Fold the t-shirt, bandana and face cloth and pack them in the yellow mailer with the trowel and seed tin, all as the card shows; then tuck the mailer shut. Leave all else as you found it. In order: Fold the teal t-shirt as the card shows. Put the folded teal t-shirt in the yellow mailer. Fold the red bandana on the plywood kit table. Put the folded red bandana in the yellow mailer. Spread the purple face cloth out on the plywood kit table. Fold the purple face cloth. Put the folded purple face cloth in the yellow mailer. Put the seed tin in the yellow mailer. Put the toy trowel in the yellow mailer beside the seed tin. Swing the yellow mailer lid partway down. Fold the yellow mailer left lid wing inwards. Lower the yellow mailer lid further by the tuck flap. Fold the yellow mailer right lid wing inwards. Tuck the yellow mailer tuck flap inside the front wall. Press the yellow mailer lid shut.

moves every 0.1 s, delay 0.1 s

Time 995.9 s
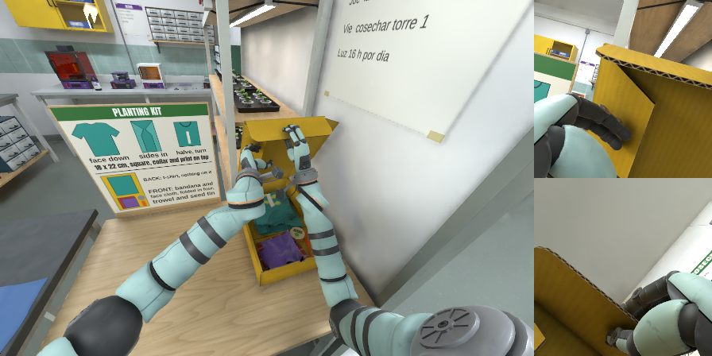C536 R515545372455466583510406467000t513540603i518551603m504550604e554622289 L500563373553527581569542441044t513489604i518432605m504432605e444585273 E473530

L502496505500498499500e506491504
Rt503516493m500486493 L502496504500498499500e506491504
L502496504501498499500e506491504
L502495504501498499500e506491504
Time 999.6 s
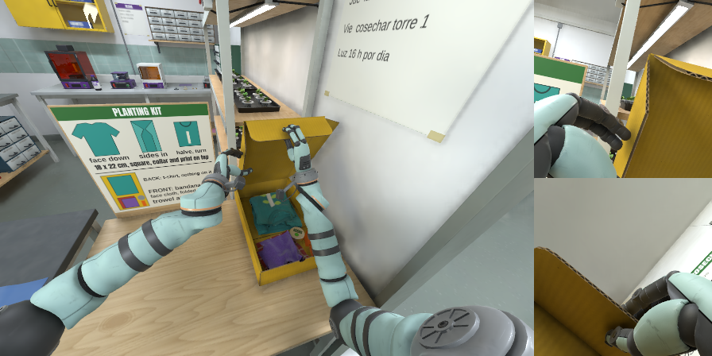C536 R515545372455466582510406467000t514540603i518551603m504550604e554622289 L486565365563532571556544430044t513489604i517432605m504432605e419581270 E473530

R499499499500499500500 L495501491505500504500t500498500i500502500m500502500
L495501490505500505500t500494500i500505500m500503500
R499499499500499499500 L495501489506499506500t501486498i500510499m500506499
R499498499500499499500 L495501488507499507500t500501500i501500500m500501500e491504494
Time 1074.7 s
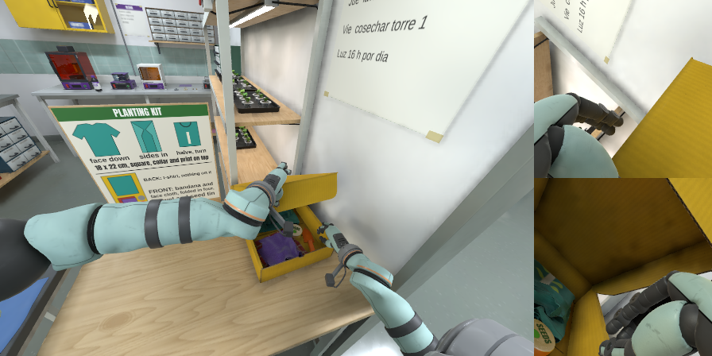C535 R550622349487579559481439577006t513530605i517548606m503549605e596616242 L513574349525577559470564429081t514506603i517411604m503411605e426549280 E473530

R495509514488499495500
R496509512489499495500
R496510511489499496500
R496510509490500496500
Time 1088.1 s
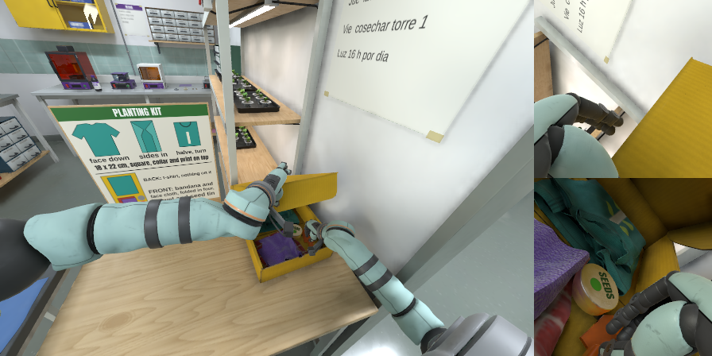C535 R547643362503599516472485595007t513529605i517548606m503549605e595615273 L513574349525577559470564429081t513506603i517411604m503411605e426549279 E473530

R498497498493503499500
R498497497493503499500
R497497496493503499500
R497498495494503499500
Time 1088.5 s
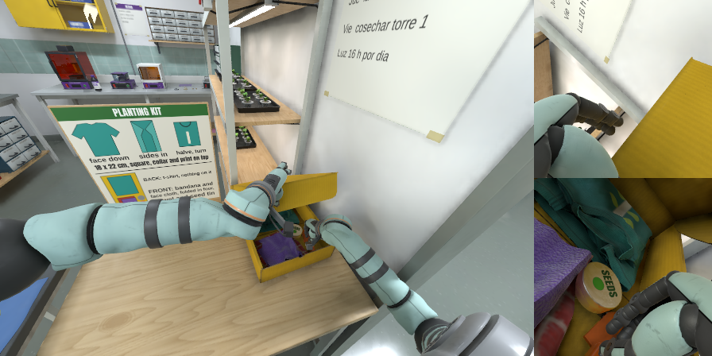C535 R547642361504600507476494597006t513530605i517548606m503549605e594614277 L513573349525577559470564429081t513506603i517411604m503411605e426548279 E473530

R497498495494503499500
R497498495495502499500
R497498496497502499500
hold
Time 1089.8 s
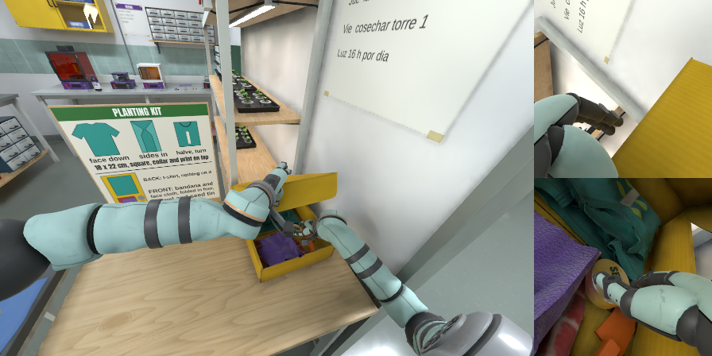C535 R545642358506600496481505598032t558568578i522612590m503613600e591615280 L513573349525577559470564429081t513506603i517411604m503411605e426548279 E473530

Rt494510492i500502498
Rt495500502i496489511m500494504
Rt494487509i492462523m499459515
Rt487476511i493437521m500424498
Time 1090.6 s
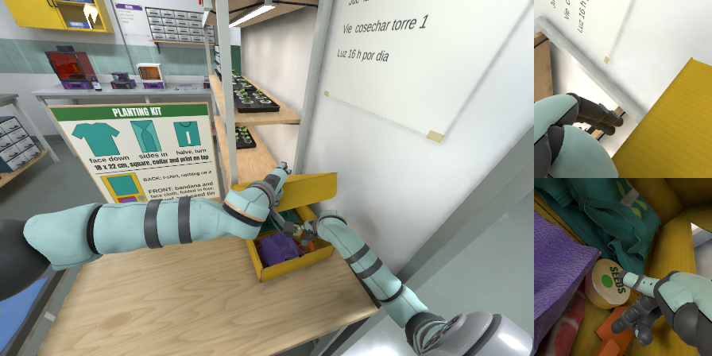C535 R545642358506600496481505598000t541574576i512553607m505537569e591615280 L513573349525577559470564429081t513506603i517411604m503411605e426548279 E473530

Rt480464493i500490498
Rt481464492m500500498
Rt482464492i499491498
Rt481463491i499491498m500500498
Rt483464492i498491498
Rt484463491m500500499
Rt483462490i498491498m500500499
Rt484462490 Lt498499500
Rt484462490i497492498
Rt486463491
Rt486463490
Rt485462490
Rt486463491
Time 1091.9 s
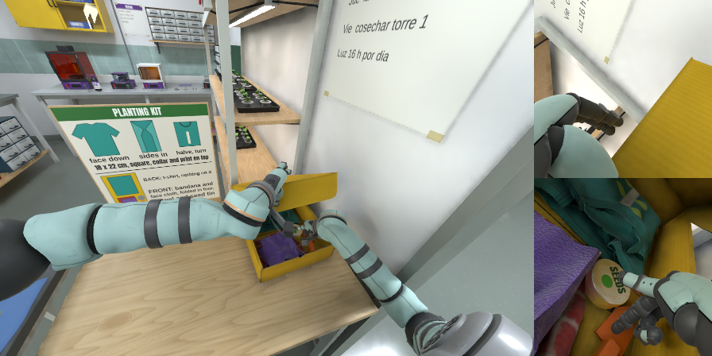C535 R545642358506600496481505598000t541574576i512553607m505536563e591615280 L513573349525577559470564429081t514506603i517411604m503411605e426548279 E473530

Rt486463491i497491498
Rt485462490
Rt486463490
Rt486463490i498491498
Rt485462490
Rt485461490
Rt486463490
Rt486463491
Rt486463490i497491498
Rt486463491
Rt486462490
Rt486463491i498491498
Rt485462490
Rt486463490
Rt486463491
Rt485461490
Rt485461490i497491498
Rt486463490
Rt486463491
Rt485461490i498491498
Rt486463491
Rt486462490
Rt485462490
Rt486463491
Rt486463491 Lt499499500
Rt486463491i497491498
Rt485461490
Rt485462490
Rt486463491i497491498
Rt486463491
Rt485461490
Rt486463491
Rt486463491 Lt498499501
Rt485462490i497491498
Rt486463491
R499499498t486463490 Lt498499499
R499500495t485462490i497491498
R499501493499500500500t485461490
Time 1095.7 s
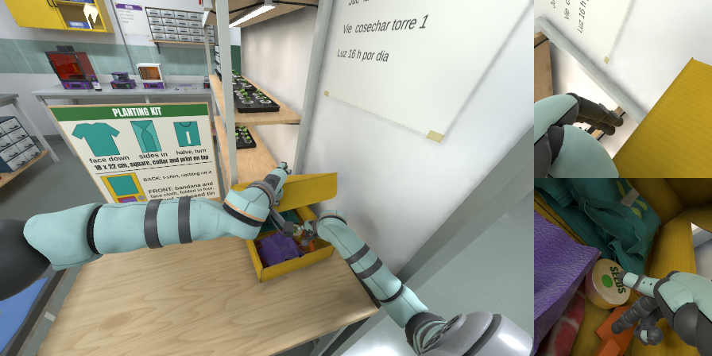C535 R545642358506600496481505598000t541574576i512554608m505536563e591615280 L513573349525577559470564429081t514506604i517411604m503411605e426548279 E473530

R499503494t485462490 Lt497499500
R499504495t486463491
R500505496t486463490 Lt497499500
R500506497t485461490i497491498
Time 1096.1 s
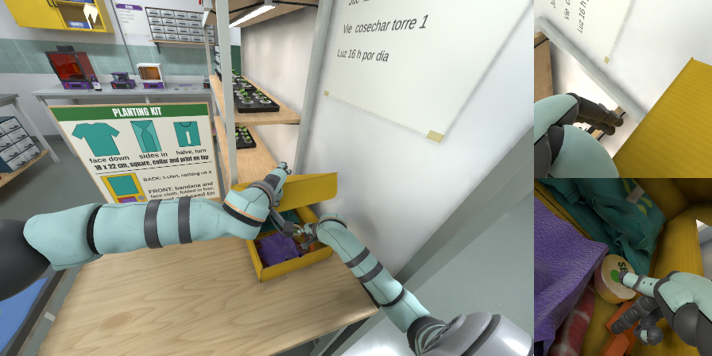C535 R545644356506600495481506598000t541574576i512553607m505536563e591616278 L513573349525577559470564429081t514507603i517411604m503411605e426549279 E473530

R500505498t486463491
R499504499t486463491
R499503499t485462490i497491498 Lt497499500
R500501499t486463490
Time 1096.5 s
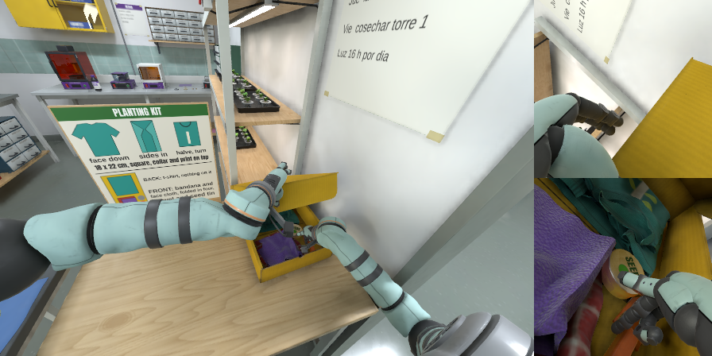C535 R545647355506600495481506598000t541574576i512554608m505536563e591616277 L513573349525577559470564429081t514507603i517411604m503411605e426549279 E473530

R500500500t486463490
R500499500t485461490
Rt485461490
Rt486463490i497491498 Lt496499500
Rt486463491
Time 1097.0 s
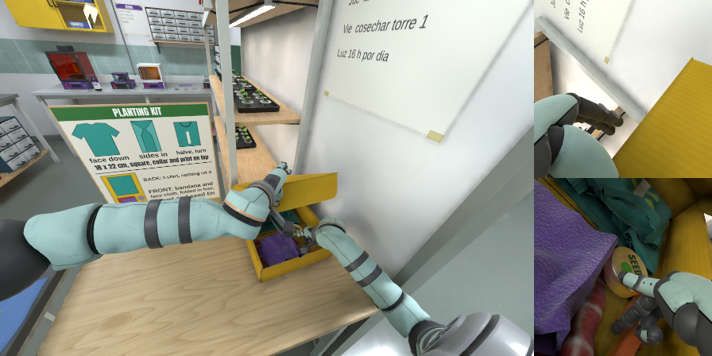C535 R545648356506600495481506598000t541574576i512553607m505536563e591616277 L513573349525577559470564429081t513507603i517411604m503411605e426549279 E473530

Rt486463490
Rt486463491i497491498
Rt486462490
Rt486463491
Rt485462490
Rt486463490
R499499500t486463491i497491498
R499500501t485461490i497492498
R500499501t485461490
R500499502t486463490
R499499503t486463491
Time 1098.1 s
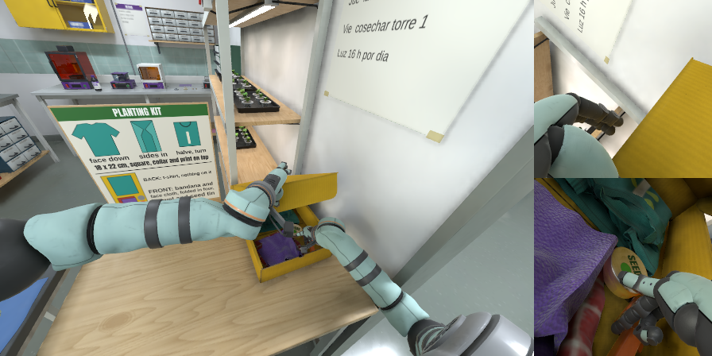C535 R545648356506600495481506598000t541574576i512553608m505536563e591616277 L513573349525577559470564429081t513507603i517411604m503411605e426549279 E473530

R499499502t485461490i497491498
R499498502t486463491i498489497
R499498503t486463490i498488497
R499499502t485462490i497489497
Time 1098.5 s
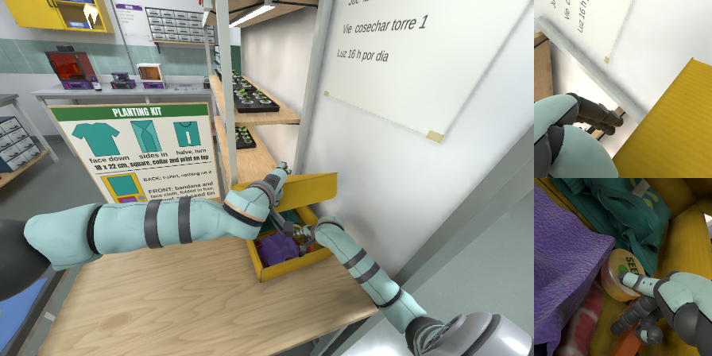C535 R545648358506600495481506598000t541574576i512552607m505536563e590616278 L513573349525577559470564429081t513507603i517411604m503411605e426549279 E473530

R499499501t486463491i497492498
R499498501t486463491i497493498
Rt486463491i497491498
Rt484462490i497491498
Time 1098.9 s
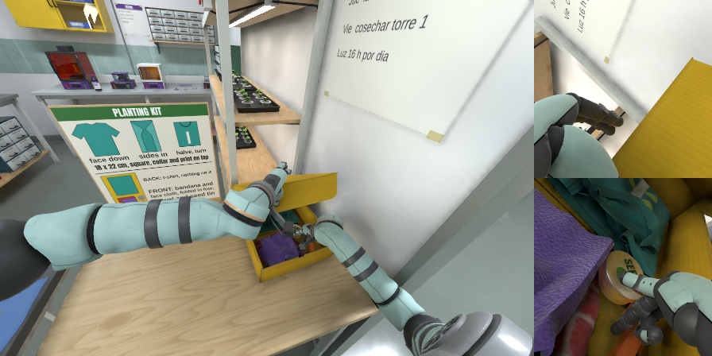C535 R545648359506600495481506598000t541574576i512552607m505536563e590616279 L513573349525577559470564429081t513507603i517411604m503411605e426549279 E473530

Rt485462490i497492498
Rt486463491
Rt486463491
Rt485462490
Rt486463491
Rt486463491i497491498
Rt485462490
Rt486463491
Rt486463490
Rt485462490
Rt485462490
Rt485462490
Rt486463491
Rt486463490
Rt485462490i497493498
Rt486463491i497492498
Rt486463491i497493498
Rt485462490i497491498
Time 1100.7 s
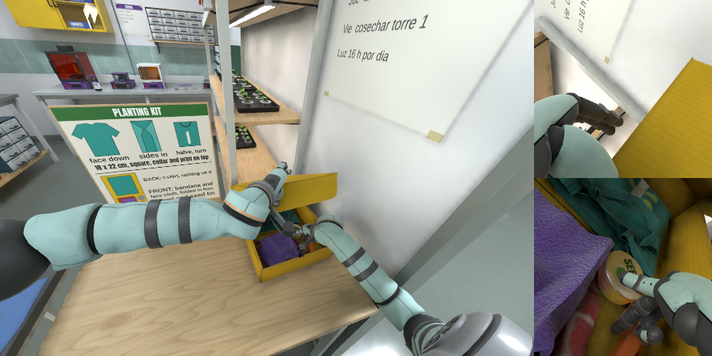C535 R545648359506600495481506598000t541574576i512553607m505536563e590616279 L513573349525577559470564429081t513507603i517411604m503411605e426549279 E473530

Rt486463491i498491498
Rt486463490
Rt485462490i497492498
Rt485462490
Rt486463490
Rt486463491
Rt486463490
Rt486463491i497492498
Rt486463490i497491498
Rt486463491
Rt485462490
Rt486463491i497491498
Rt486463491
Rt485462490
Rt485462490
Rt486463490
Rt486463491
Rt485462490
Rt486463491i497492498
Rt486463490
Rt485462490i497491498
Rt486463491i497491498
Rt486463491i497492498
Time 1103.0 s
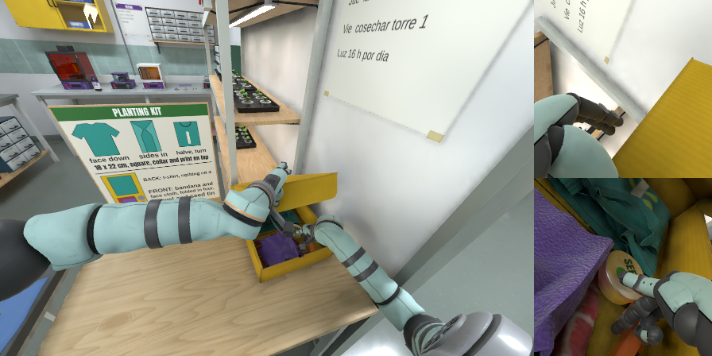C535 R545648359506600495481506598000t541574576i512553607m505536563e590616279 L513573349525577559470564429081t513507603i517411604m503411605e426549279 E473530

Rt486463491
Rt485462490
Rt485462490
Rt486463491i498490498
Rt486463491i497491498
R499497498501500500500t485462490
R499495497503500500500t486463491i497492498
R499493497504500501500t486463491
R498491497504499501500t485462490
R498491497504499501500t486463491
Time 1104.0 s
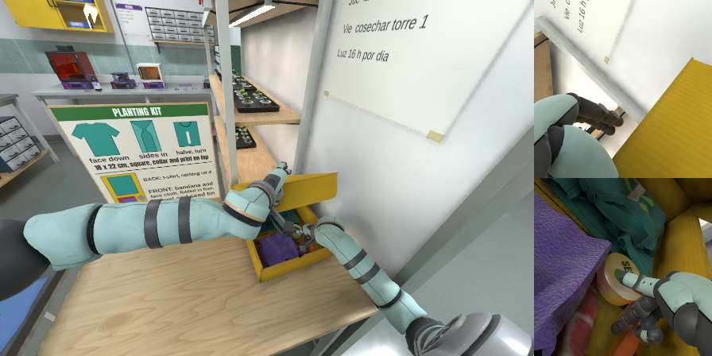C535 R545647358506600498481503598000t541574576i512553607m505536563e590616278 L513573349525577559470564429081t513507603i517411604m503411605e426549279 E473530

R499490497505499502500t486463490
R499489497507498502500t485462490i497492498
R498489497508498502500t485462490i497492498
R497490497507497503500t485462490
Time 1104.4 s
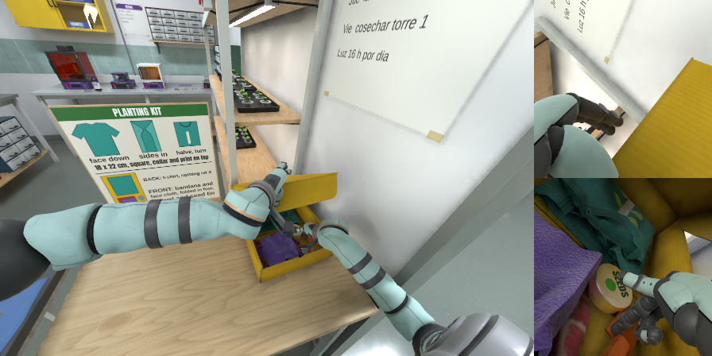C535 R544643358503600507479493598000t541574576i512553607m505536563e592616275 L513573349525577559470564429081t513507603i517411604m503411605e426549279 E473530

R495492496506496503500t486463491
R491493495505495502500t486463490
R486494495504495503500t485462490
R483496495503495503500t486463491
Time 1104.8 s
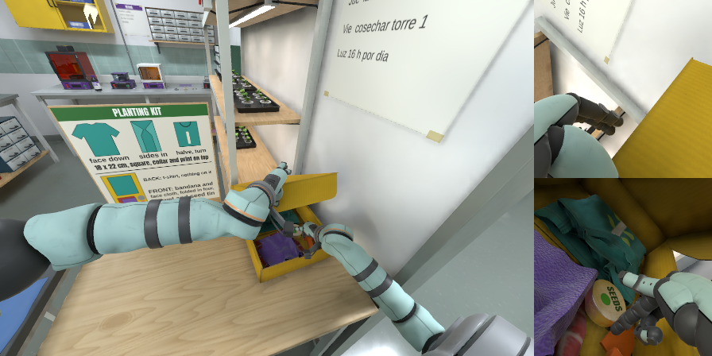C535 R541640357498599517474483595000t541574576i512552607m505536563e594616271 L513573349525577559470564429081t513507603i517411604m503411605e425549279 E473530

R482497494503494503500t486463491i497492498 Lt497499500
R482498494502494503500t485462490
R482499495500494502500t486463491
R482499496498494502500t486463490i497492498
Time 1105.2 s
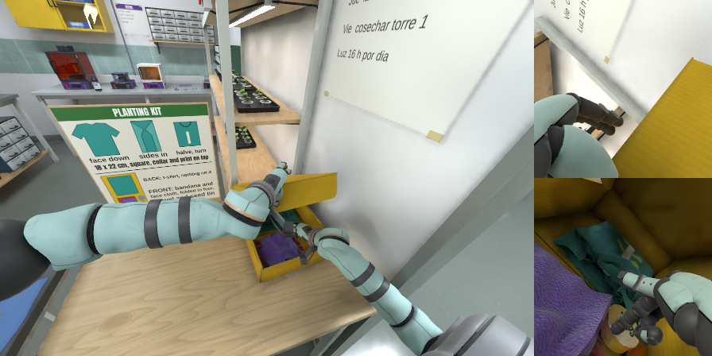C535 R535639355493598520468478592000t541574576i512553607m505536563e593616271 L513573349525577559470564429081t513507603i517411604m503411605e426549279 E473530

R482499496497493502500t485462490
R482500496498493502500t485462490
R482500496498494502500t486463490
R482500497497494502500t486463491
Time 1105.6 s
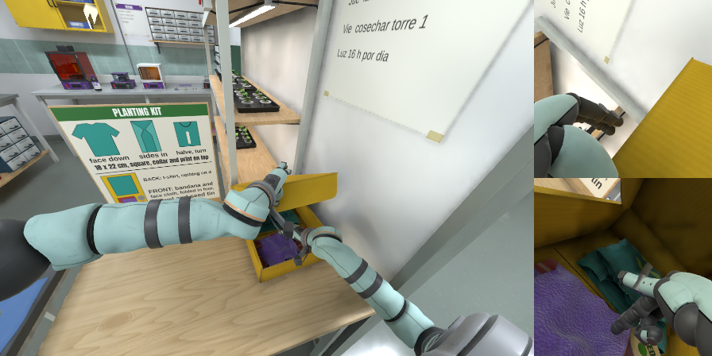C535 R527639353488598517459480589000t541574576i512553607m505536563e592616274 L513573349525577559470564429081t513507603i517411604m503411605e426549279 E473530

R483500497497494501500t486463490i497492498
R484500497497495500500t486463491i497492498
R484500497497496500500t486463490
R484501498497496500500t486463491
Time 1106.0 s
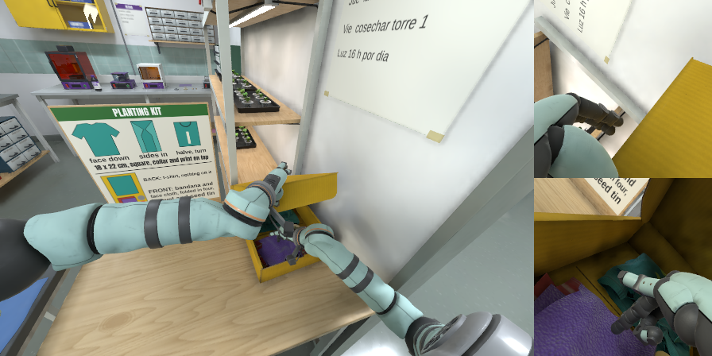C535 R518640352485598511451483586000t541574576i512554608m505536563e589616279 L513573349525577559470564429081t513507603i517411604m503411605e426549279 E473530

R485501498497496499500t485462490
R487501498497496499500t486463491
R489501498497497500500t486463491
R491502498497497500500t485462490i497492498
